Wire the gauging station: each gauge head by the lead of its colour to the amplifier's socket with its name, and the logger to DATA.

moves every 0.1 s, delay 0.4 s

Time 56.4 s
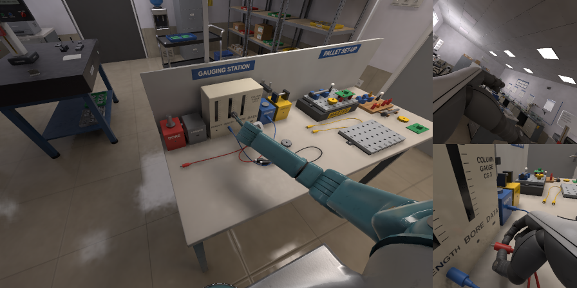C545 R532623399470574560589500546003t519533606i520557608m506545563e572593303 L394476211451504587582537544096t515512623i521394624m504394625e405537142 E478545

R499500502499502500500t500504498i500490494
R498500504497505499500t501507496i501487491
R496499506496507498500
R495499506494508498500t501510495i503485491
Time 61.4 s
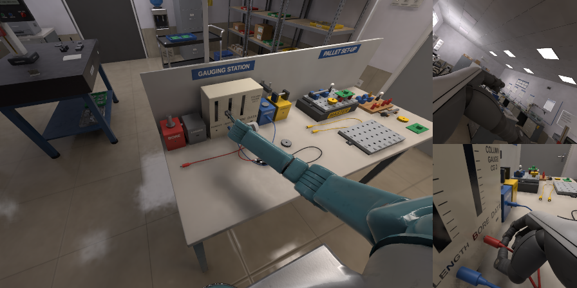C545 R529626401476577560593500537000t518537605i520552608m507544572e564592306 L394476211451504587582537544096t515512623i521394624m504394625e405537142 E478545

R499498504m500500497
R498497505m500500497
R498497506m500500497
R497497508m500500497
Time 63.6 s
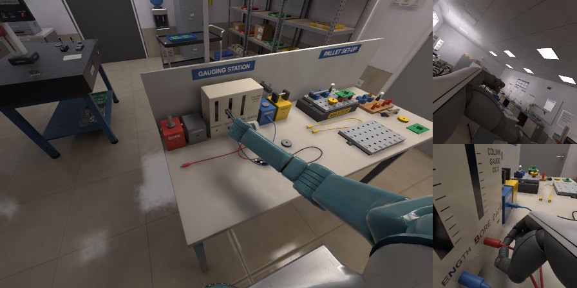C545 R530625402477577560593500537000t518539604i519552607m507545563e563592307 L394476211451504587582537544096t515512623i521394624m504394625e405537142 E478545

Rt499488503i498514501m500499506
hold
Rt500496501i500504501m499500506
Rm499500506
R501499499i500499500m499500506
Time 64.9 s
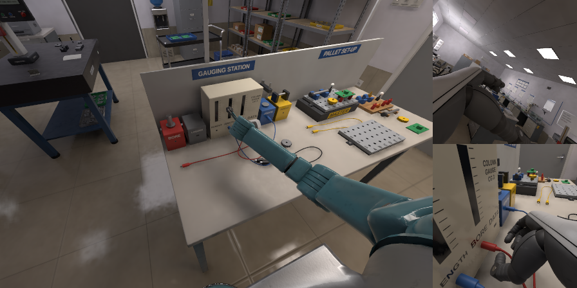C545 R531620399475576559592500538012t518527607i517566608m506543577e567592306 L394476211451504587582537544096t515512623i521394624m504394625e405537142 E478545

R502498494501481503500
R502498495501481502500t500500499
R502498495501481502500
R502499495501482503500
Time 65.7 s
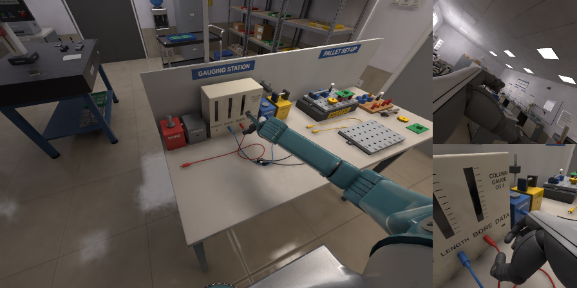C545 R532616393447573543566503575012t518527607i517566608m507543575e591586299 L394476211451504587582537544096t515512623i521394624m504394625e405537142 E478545

R501498495500482503500
R501498495500482503500
R501498495501481502500
R502498495501481502500
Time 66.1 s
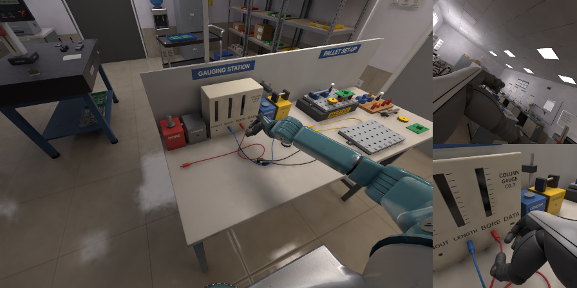C545 R532615390434571526540504591012t518527606i517566608m507543575e600580297 L394476211451504587582537544096t515512623i521394624m504394625e405537142 E478545

R502499496501482502500
R501498496501482503500e496499505
R499498495501481503500e491507506
R499497495501481503500
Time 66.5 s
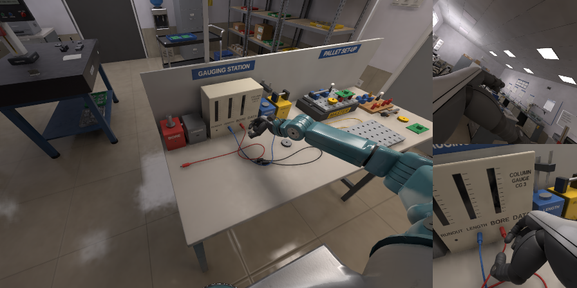C545 R532615387427568508515504599012t518527606i517566608m507543575e605570300 L394476211451504587582537544096t515512623i521394624m504394625e405537142 E478545

R499498495501482503500
R499499495501485502500
R499499496501488502500
R499499498501492501500
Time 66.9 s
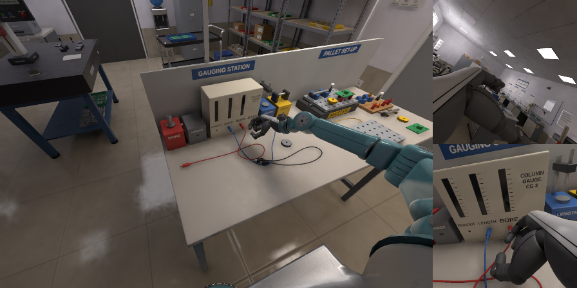C545 R533614385425565490489503599012t518527606i517566608m507543575e604569302 L394476211451504587582537544096t515512623i521394624m504394625e405537142 E478545

R500499499
R500500499500499500500
hold
hold
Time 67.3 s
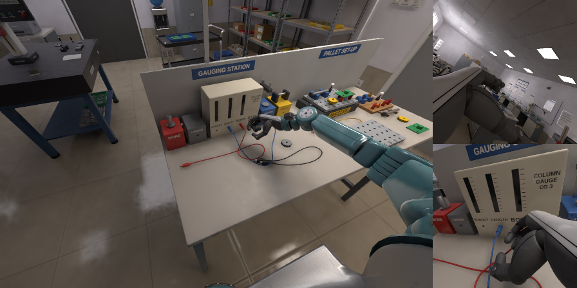C545 R533613382427563475468501595012t518527606i517566608m507543575e599573304 L394476211451504587582537544096t515512623i521394624m504394625e405537142 E478545

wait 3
B500507500
B500519500
B500533500
B500545500
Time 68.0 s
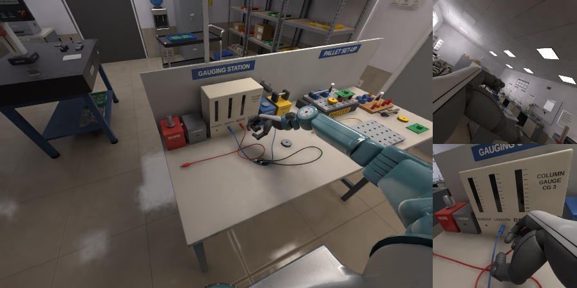C545 R533613382427563472465500594012t518527606i517566608m507543575e598573305 L394476211451504587582537544096t515512623i521394624m504394625e405537142 E478545

B500554500
B500559500
B500561500
B500560500
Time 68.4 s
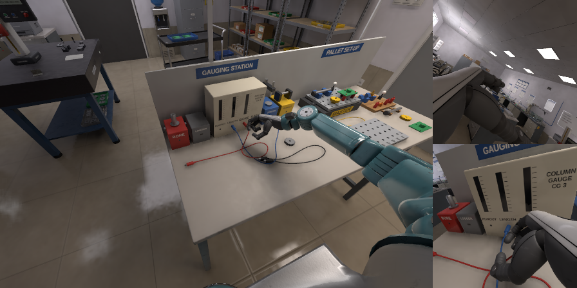C545 R532613382427563472465500594012t518527606i517566608m507543575e597573305 L394476211451504587582537544096t515512623i521394624m504394625e405536142 E478545

B500557500
B500549500
B500539500
B500527500
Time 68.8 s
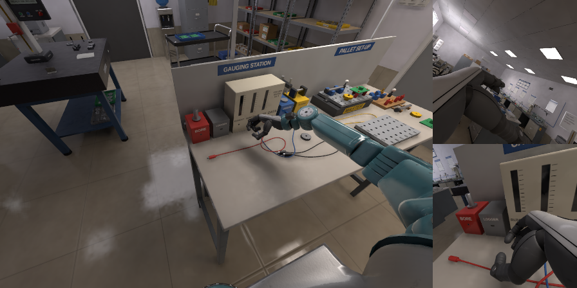C545 R533613382427563472465500594012t518527606i517566608m507543575e594573304 L394476211451504587582537544096t515512623i521394624m504394625e402537141 E478545

B500514500
hold
hold
hold
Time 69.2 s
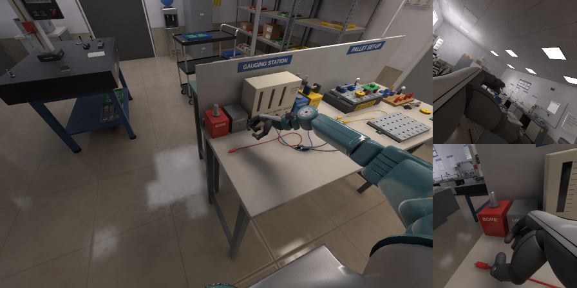C545 R533613382427563473465500594012t518527606i517566608m507543575e598573305 L394476211451504587582537544096t515512623i521394624m504394625e406537143 E478545

hold
hold
hold
hold
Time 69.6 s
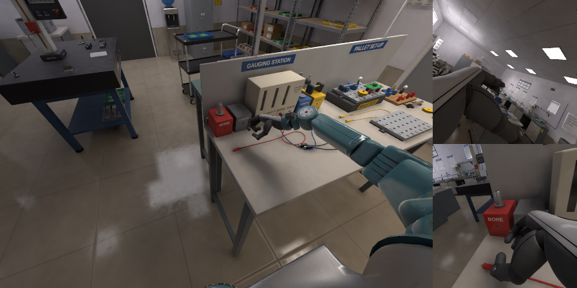C545 R533613382427563472465500594012t518527606i517566608m507543575e597573305 L394476211451504587582537544096t515512623i521394624m504394625e405537142 E478545

hold
R500501500i500501500
R500506500
R500512501500499500500
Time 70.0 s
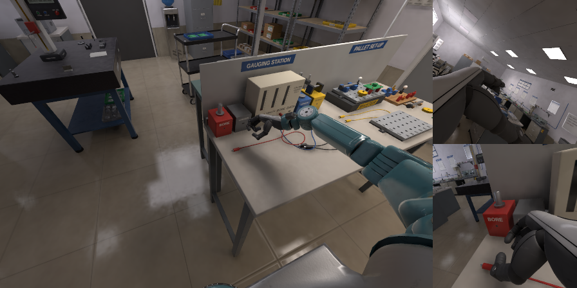C545 R533613382427563472465500594012t518527606i517566608m507543575e598573305 L394476211451504587582537544096t515512623i521394624m504394625e405537142 E478545

R500519502
R500523502500498500500
R500521501
R500515501
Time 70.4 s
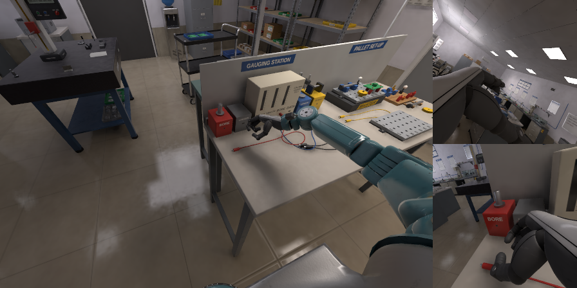C545 R533614382427563472465500594012t518527606i517567608m507543575e597574305 L394476211451504587582537544096t515512623i521394624m504394625e405537142 E478545

R500508501
hold
hold
hold
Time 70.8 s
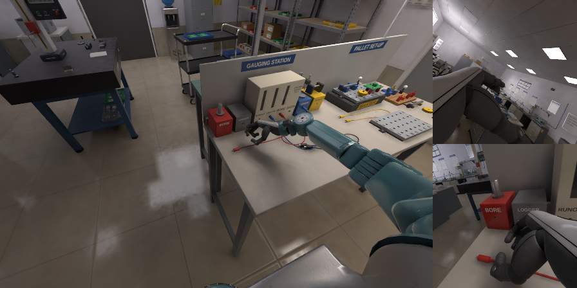C545 R533622382428563471463500593012t518527606i517567608m507543575e592578306 L394476211451504587582537544096t515512623i521394624m504394625e405537142 E478545

R493502497501500498500
R485505494501500497500
R477509490501500496500
R473512488502500496500
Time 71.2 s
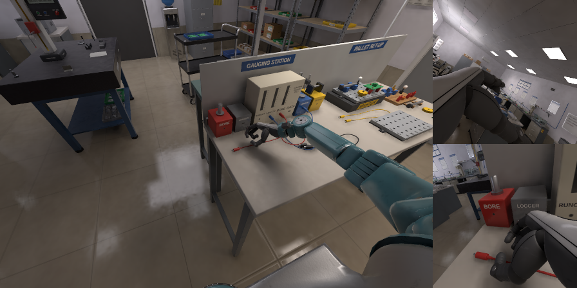C545 R533624382428563471463500593012t518527606i517567608m507543575e591578307 L394476211451504587582537544096t515512623i521394624m504394625e405537142 E478545

R476514490502500496500
R482516493501501497500t500503500i500497500
R490516496t500505500i501495500
R495514497i501495500
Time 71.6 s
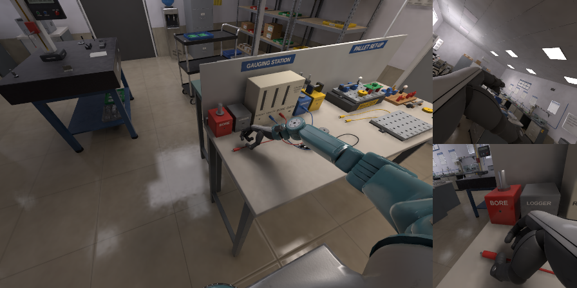C545 R526627380431566472463500593012t518527606i517567608m507543575e591579306 L394476211451504587582537544096t515512623i521394624m504394625e405537142 E478545

R499508500i501495500
R500504500i500495500
R501501501t500496500i500495500
R502501500i500495500
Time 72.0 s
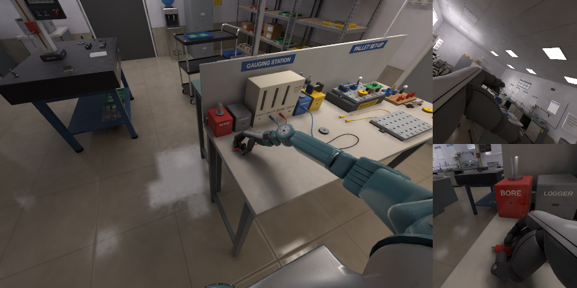C545 R520633377433569473463500593007t518531606i518563608m507543575e590582305 L394476211451504587582537544096t515512623i521394624m504394625e405537142 E478545

Rt500504498i501496498m500500499
Rt501512496i502492495m500500497
Rt501516493i502489492
Rt501512495i502490494m500500497
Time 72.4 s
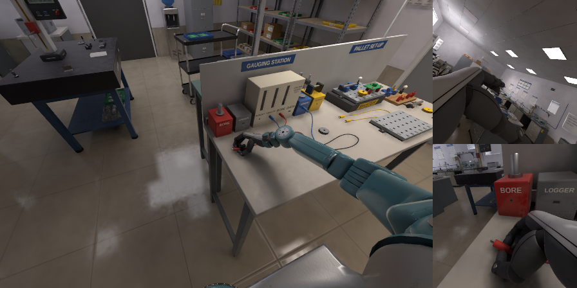C545 R519635377433569474463500593005t518531606i518559608m507543574e588583304 L394476211451504587582537544096t515512623i521394624m504394625e405537142 E478545

Rt501510496i499491495m500500497
Rt502511495m500500497
Rt502513494i499488493m500500497
Rt502514493i503486492m500500497
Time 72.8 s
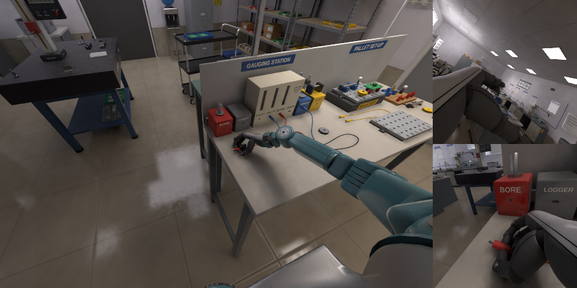C545 R520635377433569474463500593001t518533605i523556607m507543572e589583304 L394476211451504587582537544096t515512623i521394624m504394625e405537142 E478545

R500497501t502516491i503484490m500500497
R501489501t502515493i502485491m500500497
R503479502t501511495i502488493m500500497e512487502
R504471502500503500500t501507497i501492496m500500497
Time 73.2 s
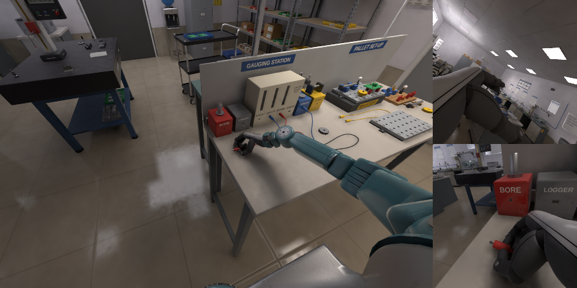C545 R520635377433569473463500593001t518534606i519557608m507544568e589583304 L394476211451504587582537544096t515512623i521394624m504394625e405537142 E478545

R503471503499507498500m500501498
R500480503499513497500
R497488503499517497500
R496492502499518498500t501509496i502489494
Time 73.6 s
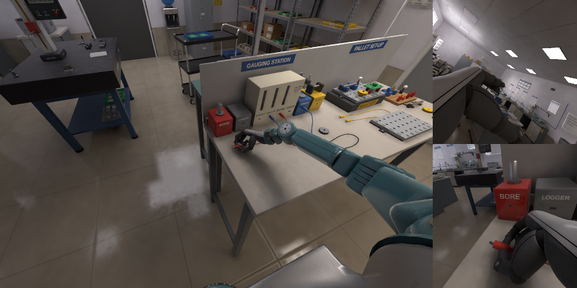C545 R521629378433569474464500593001t517534606i519557608m507544564e591580305 L394476211451504587582537544096t515512623i521394624m504394625e405536142 E478545

R495492502498518498500t502511495i503488493
R495492501498518498500i502488493
R495492502499519498500t501507497i498491495
R496493503499520497500t503509495i495491494
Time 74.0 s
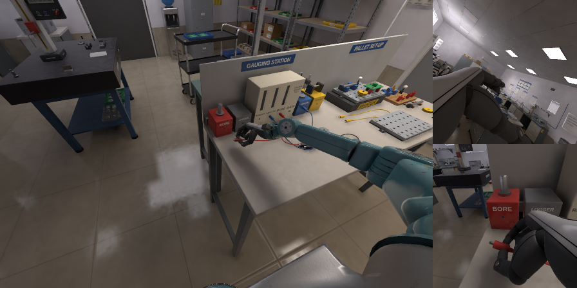C545 R520621379432572486482502598001t517534606i519557609m507545563e599572305 L394476211451504587582537544096t515512623i521394624m504394625e405536142 E478545

R496493504499520497500t504511495i499489493
R496493504499519497500t503510495e488512502
R496495503499519497500t502507497i499491495e486511504
R496497503499519497500
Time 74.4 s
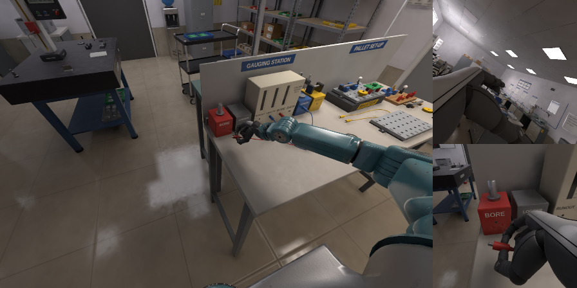C545 R518618380433574502508505600001t516534606i520557609m507545563e600571304 L394476211451504587582537544096t515512623i521394624m504394625e405536142 E478545

R496499503499519497500
R496500502499518497500i501492495
R496502502499518497500
R496504502499519497500
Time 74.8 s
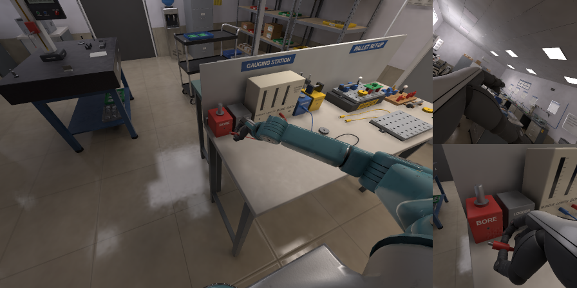C545 R517616382438577516532505595001t517534606i522557609m507545563e596576304 L394476211451504587582537544096t515512623i521394624m504394625e405536142 E478545

R496506502498519496500
R496506502498519496500t501509496i502491495
R497506502499518497500t502508496
R497506502499518497500t501509495i502490494e470505506
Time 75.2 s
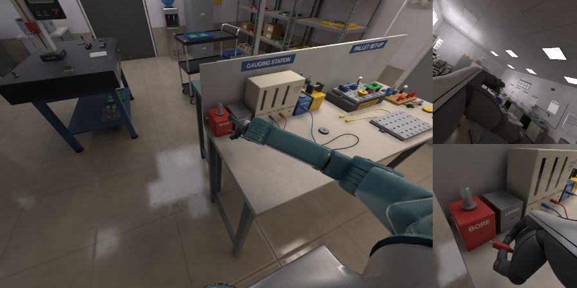C545 R516616384449580532559505581002t518534606i518557609m507545563e587582306 L394476211451504587582537544096t515512623i521394624m504394625e405536142 E478545

R496506502499519497500t501508497i501491495e469503507
R495505502499519497500
R495507503499517497500
R495508506499514497500
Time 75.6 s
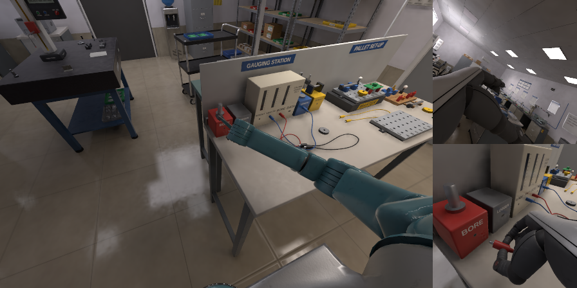C545 R515619385462582542578503562002t518534606i519557609m507545563e575587308 L394476211451504587582537544096t515512623i521394624m504394625e405536142 E478545

R495509509499510498500
R495509511
R496507509
R498503505
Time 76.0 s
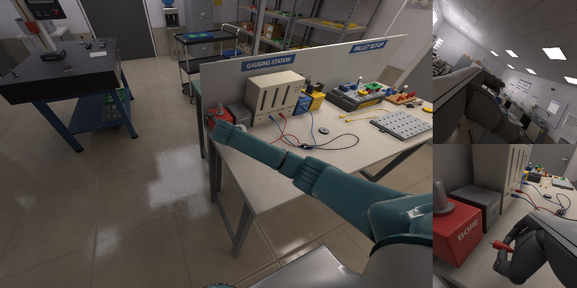C545 R514622386478584549591501541002t518534606i518557609m507545563e562588310 L394476211451504587582537544096t515512623i521394624m504394625e405536142 E478545

hold
hold
hold
R499500502501499500500t501509495i502490494
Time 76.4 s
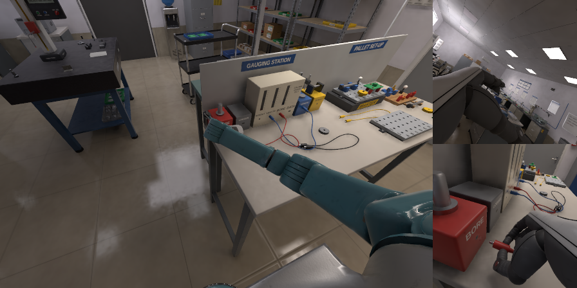C545 R512625390482585549594500535002t518534606i518557609m507545563e554587312 L394476211451504587582537544096t515512623i521394624m504394625e405536142 E478545

R498500505502498501500t502512493i503487492
R497499509502496501500t502513494
R496499511503495501500
R497499509503495501500
R498500507502496501500
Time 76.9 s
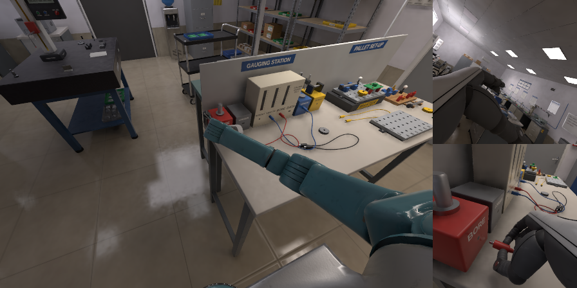C545 R512625391482585550594500535002t518534606i518557609m507545563e553587312 L394476211451504587582537544096t515512623i521394624m504394625e405536142 E478545

R498500505501498501500
R498500505
R497499504
R496499505500501500500
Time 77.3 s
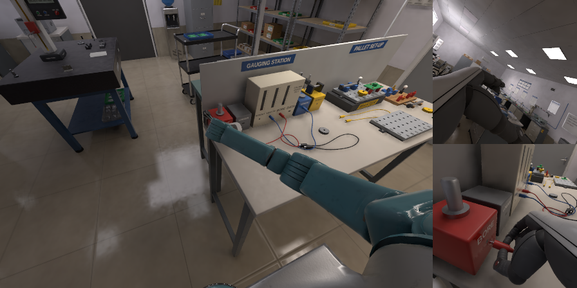C545 R510624395477583552591500541001t518535606i518557608m507545563e554586312 L394476211451504587582537544096t515512623i521394624m504394625e405536142 E478545

R495498507500502500500t502515492i503484490
R494498508500503500500t503517491i504482488
R493498508500503500500t504520489i505480486
R492498508501502501500t505522487i505478483
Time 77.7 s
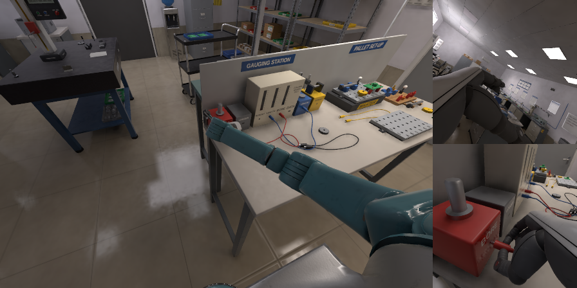C545 R510625396476582552591500542001t517535606i518557608m507545563e553586313 L394476211451504587582537544096t515512623i521394624m504394625e405537142 E478545

R493498507t506524485i506476482
Rt506525484i506475481
hold
hold
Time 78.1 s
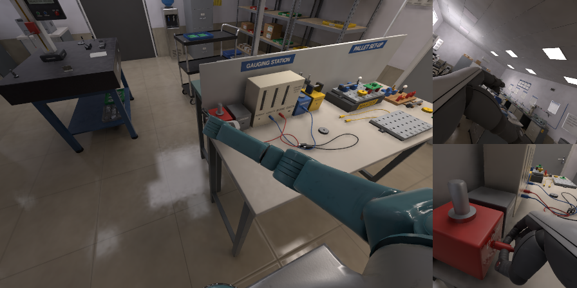C545 R509624399479582553592500538001t516535605i518557608m507545563e549585314 L394476210451504587582537544096t515512623i521394624m504394625e405537142 E478545

R497498503500500500500
R499499500
R500500499
R501500498
hold
Rt504524484i505477482
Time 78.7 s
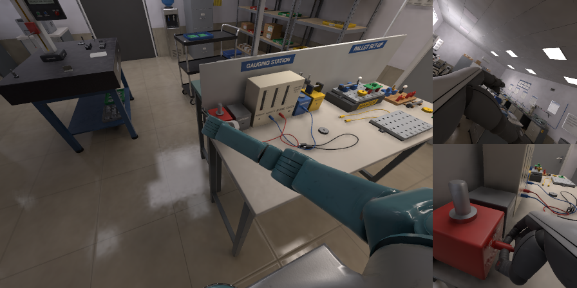C545 R508625399479582553593500537000t516536605i518557608m507545563e548584314 L394476210451504587582537544096t515512623i521394624m504394625e405537142 E478545

R500500499t504521486i505479485
Ri505478484
Rt504524484i505476482
Rt504525482i506476481
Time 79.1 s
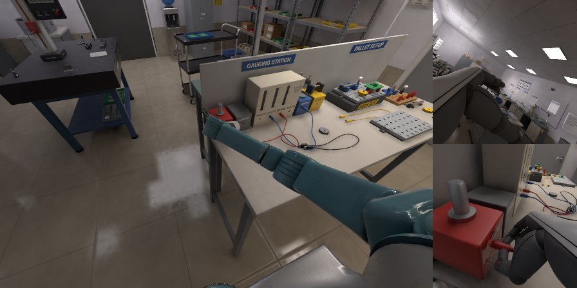C545 R509625398479582553593500537000t517535606i519557608m507545563e549585313 L394476211451504587582537544096t515512623i521394624m504394625e405536142 E478545

R500500500
Rt502514493i503486492
Rt500500501i500499500
Rt500499500i500501500
Rt500498499
Rt500498500i500501499
Rt500497500i500502499
Rt500492501i499508499m500499504
Rm500498507
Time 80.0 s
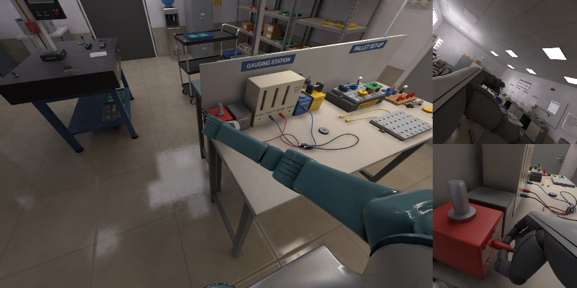C545 R509624398479582553593500537003t517534606i518559609m507545563e549585313 L394476211451504587582537544096t515512623i521394624m504394625e405536142 E478545

Rt500497500i499504500m500498507
Rt501501499i500501500m500500506
R501496498t501502500m500500503
R503489494m500500503e509498502
R508483489500498501500m500501503
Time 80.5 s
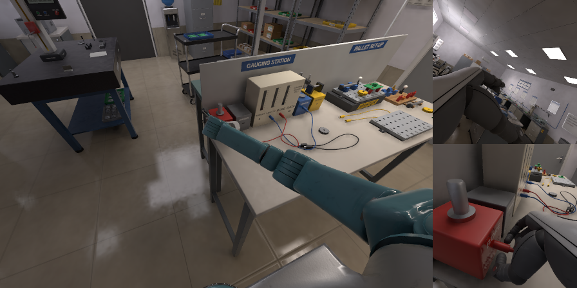C545 R509625398479582553593500537013t517526607i517565607m507543567e549585313 L394476211451504587582537544096t515512623i521394624m504394625e405536142 E478545

R515479484501493502500
R523483482502488504500
R528490484503485505500
R529496486503483506500
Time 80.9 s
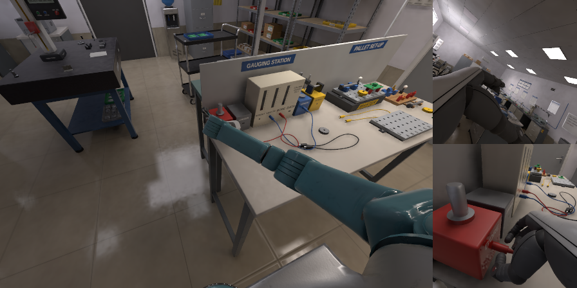C545 R510623397479582553593500537012t517527606i517566608m507543572e551585313 L394476211451504587582537544096t515512623i521394624m504394625e405537142 E478545

R529497487503481506500e562491481
R529497487503481506500e561484479
R529497487504481506500e558478478
R529497487504482506500
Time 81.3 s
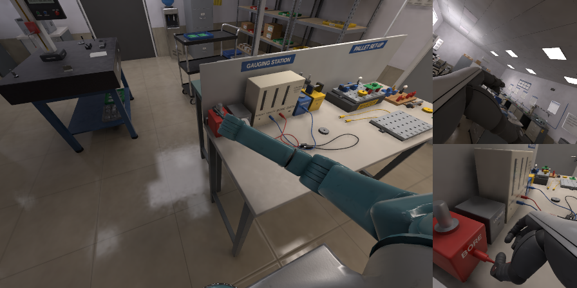C545 R517616390467579551586503550012t518528607i517566608m507544574e570587310 L394476211451504587582537544096t515512623i521394624m504394625e405537142 E478545

R529497487503482506500
R528497487503481507500
R528497487503481507500
R528497488504482506500
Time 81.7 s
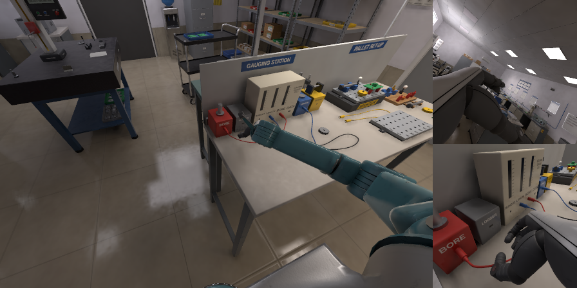C545 R529615385448573544569507572012t518528607i517566608m507544574e594581301 L394476211451504587582537544096t515512623i521394624m504394625e405537142 E478545

R528497488504482506500
R528497488503481507500
R528496488503481507500
R527496488504481506500
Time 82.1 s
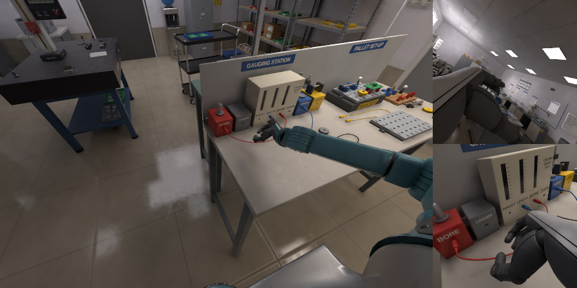C545 R540613379432566531548508588012t518528607i517566608m507544574e613566292 L394476211451504587582537544096t515512623i521394624m504394625e405537142 E478545

R527497487504481506500
R526497488503482506500
R524497488502483506500
R519498490502486505500
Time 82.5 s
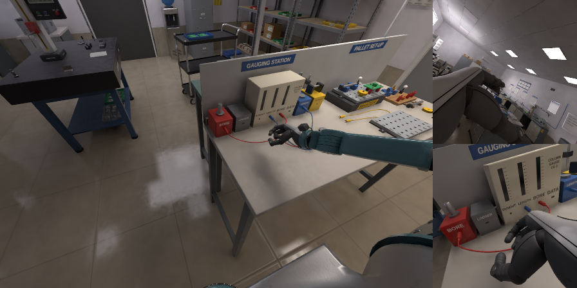C545 R551611373420558515523506597012t518528607i517566608m507544574e620551289 L394476211451504587582537544096t515512623i521394624m504394625e405537142 E478545

R514499492502490504500
R508499496501494502500
hold
R500500500500499500500
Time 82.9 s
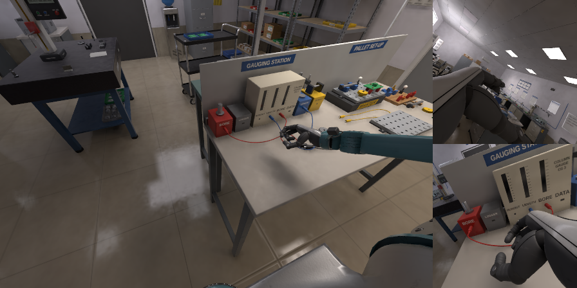C545 R562610368414551496497502600012t518528607i517566608m507544574e621547288 L394476211451504587582537544096t515512623i521394624m504394625e405537142 E478545

hold
hold
hold
Rt500498504i499504506
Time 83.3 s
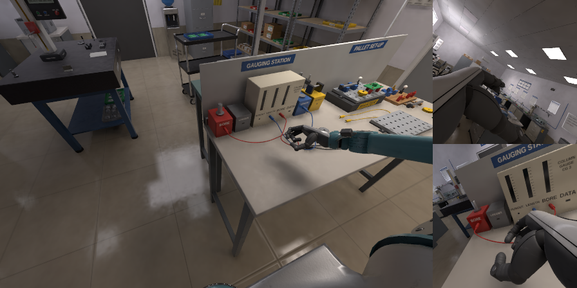C545 R566609365413549489487500599012t518528607i517566608m507544574e620548289 L394476211451504587582537544096t515512623i521394624m504394625e405537142 E478545

Rt500488513i497516515
Rt499473517i497530516
Rt498467512i499532508
Rt498473503i501520501
Ri501508499
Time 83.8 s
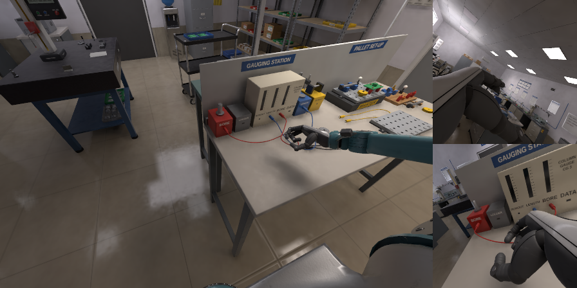C545 R566609365413549488487500599015t518526609i517569612m507544574e620549289 L394476211451504587582537544096t515512623i521394624m504394625e405536142 E478545

hold
hold
hold
B500499500
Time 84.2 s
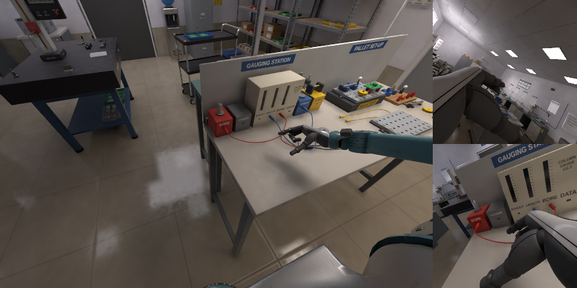C545 R566609365413549488487500599068t516491624i515605624m507544574e620549289 L394476211451504587582537544096t515512623i521394624m504394625e405536142 E478545

B500492500
B500479500
B500465500
B500454500
B500445500
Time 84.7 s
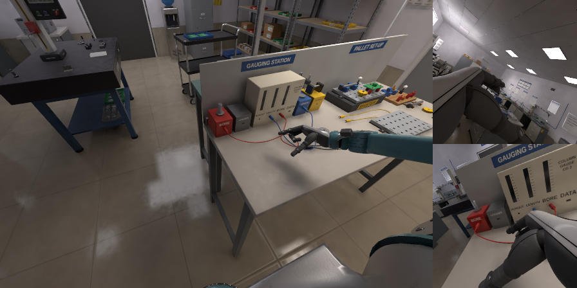C545 R566609365413549488487500599070t516488623i515604624m507544574e620549289 L394476211451504587582537544096t515512623i521394624m504394625e405536142 E478545

B500440500
B500439500
B500441500
B500446500
